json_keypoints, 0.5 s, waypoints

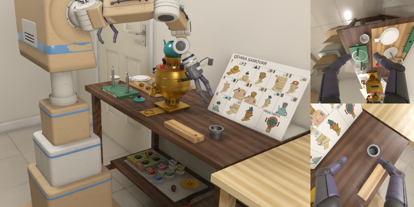R 422 -520 932, 29 -42 -86, -83 -56 0, 76, tips 0 -47 146, 0 46 147. L 428 339 1031, -2 -25 -97, 99 -12 1, 56, tips 0 37 146, 0 -36 147. Base. Camera -539 -1492 1392, 55 76 -34, 82 -58 1
{"right": {"points": [387.5, -469.1, 1034.5, 462.0, -493.1, 931.7, 382.6, -547.0, 931.5], "thumb": [0.0, -46.7, 146.0], "index": [0.0, 45.8, 146.8]}, "left": {"points": [430.1, 369.0, 1146.6, 465.1, 334.2, 1030.9, 390.1, 343.2, 1030.1], "thumb": [0.0, 36.6, 146.2], "index": [0.0, -35.6, 146.5]}, "base": [0.0, 0.0, 0.000]}

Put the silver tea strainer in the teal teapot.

{"right": {"points": [354.6, -546.4, 968.3, 431.3, -551.4, 864.5, 366.3, -622.0, 864.2], "thumb": [0.0, -47.0, 146.0], "index": [0.0, 46.7, 146.3]}, "left": {"points": [430.1, 368.1, 1146.6, 465.5, 333.4, 1030.8, 389.7, 342.5, 1030.1], "thumb": [0.0, 36.8, 146.2], "index": [0.0, -35.3, 146.6]}}
